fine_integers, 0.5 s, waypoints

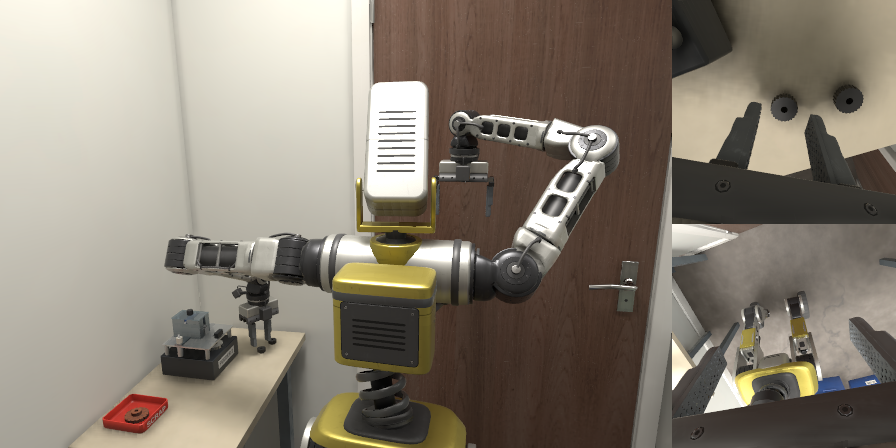R 322 -114 465, 0 0 -100, 0 -100 0, 110. L 338 462 45, 0 1 -100, 87 -49 0, 40. Base. Camera -868 -159 707, 93 29 -23, 29 -96 -2
32200,-11352,46545,-31397,14,8,11000,33809,46216,4451,-27075,-15870,-69,4048,0,0,0

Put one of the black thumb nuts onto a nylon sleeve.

32199,-11348,46542,-31399,12,10,11000,33848,46286,1820,-27090,-15849,-73,4048,1,1,2
